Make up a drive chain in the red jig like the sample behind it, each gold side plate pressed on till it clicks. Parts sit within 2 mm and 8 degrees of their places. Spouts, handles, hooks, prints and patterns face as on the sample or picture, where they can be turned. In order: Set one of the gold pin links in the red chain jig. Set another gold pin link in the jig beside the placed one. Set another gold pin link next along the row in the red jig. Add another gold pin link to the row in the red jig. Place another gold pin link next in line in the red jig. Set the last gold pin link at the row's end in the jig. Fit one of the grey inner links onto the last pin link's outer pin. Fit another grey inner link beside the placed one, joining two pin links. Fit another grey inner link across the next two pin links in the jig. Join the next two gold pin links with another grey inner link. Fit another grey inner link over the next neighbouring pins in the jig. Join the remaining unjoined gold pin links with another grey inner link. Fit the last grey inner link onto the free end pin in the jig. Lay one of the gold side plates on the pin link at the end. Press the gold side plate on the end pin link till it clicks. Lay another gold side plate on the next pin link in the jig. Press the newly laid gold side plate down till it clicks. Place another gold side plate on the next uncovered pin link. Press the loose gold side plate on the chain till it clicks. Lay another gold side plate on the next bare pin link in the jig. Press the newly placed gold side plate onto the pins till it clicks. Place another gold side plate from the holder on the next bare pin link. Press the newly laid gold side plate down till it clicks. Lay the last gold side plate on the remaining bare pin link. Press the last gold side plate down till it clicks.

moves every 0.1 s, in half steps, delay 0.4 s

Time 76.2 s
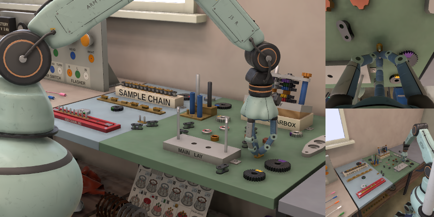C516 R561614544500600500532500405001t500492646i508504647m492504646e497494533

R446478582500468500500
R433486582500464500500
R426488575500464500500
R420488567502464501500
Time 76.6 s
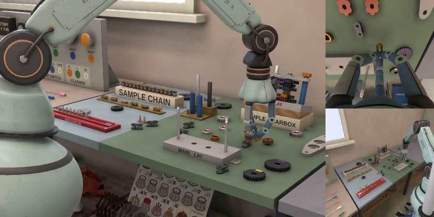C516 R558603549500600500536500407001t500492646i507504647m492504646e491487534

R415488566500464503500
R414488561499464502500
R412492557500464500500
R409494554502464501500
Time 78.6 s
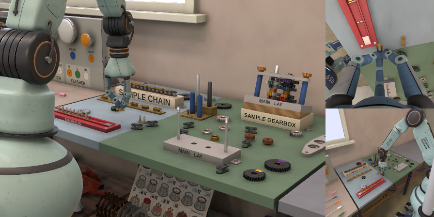C516 R462601607501600500599499516001t500492646i507504647m492504646e445469558

R484520505502498501500
R494510501
R500504500
hold
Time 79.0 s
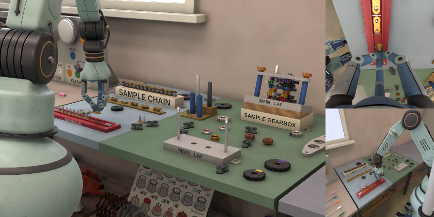C516 R443605614501600499594499535001t500492646i507504647m492504646e439472565

hold
hold
hold
hold
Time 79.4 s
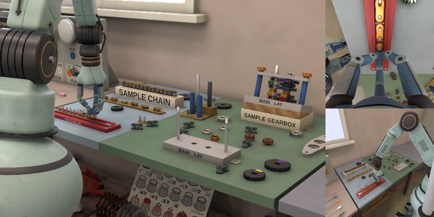C516 R441608614500600500593500536001t500492646i507504647m492504646e438473567

R500508497502504501500
R500514497504508501500
R500516497
R500514500503502500500
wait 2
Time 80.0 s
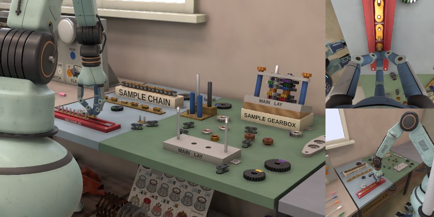C516 R441609614500600501594500535001t500492646i507504647m492504646e438474567

hold
hold
hold
Rt500504498i493497496m507497497
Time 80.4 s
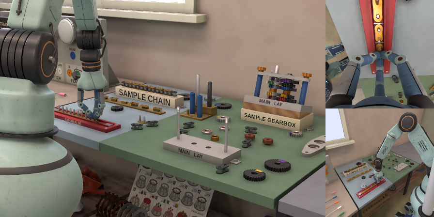C516 R441612614500600503595499532001t500492646i507504647m492504646e438475568

Rt500501500i499500500m501500500
Rt500498500i502501500m498501500
Rt500496500i503502500m496502500
Rt500493499i506503499m495503499
Rt500494500
Ri503502500
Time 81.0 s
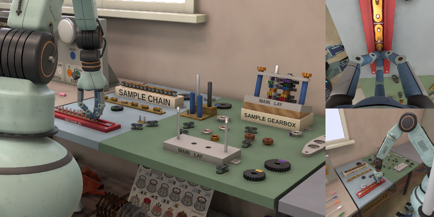C516 R441611614500600503595499532003t500491647i509505647m491505647e438475568

hold
R501494498
R503484500
R518472503
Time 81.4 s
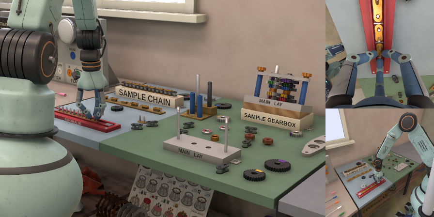C516 R441611614500600503595499532015t500485646i514507647m486508646e438475568

R542466507
R568474509497498500500
R587492510
R595506514
